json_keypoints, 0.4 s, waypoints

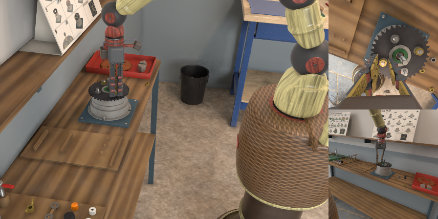R 659 20 123, 0 0 -100, 42 -91 0, 24. Base. Camera 373 1166 800, 7 -84 -54, -99 -12 6
{"arm": {"points": [658.6, 19.6, 242.6, 649.6, 40.2, 122.7, 668.2, 0.1, 122.6]}, "base": [0.0, 0.0, 0.000]}

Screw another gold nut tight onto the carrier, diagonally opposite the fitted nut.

{"arm": {"points": [660.2, 20.0, 242.6, 638.1, 25.5, 122.7, 681.2, 15.4, 122.5]}}
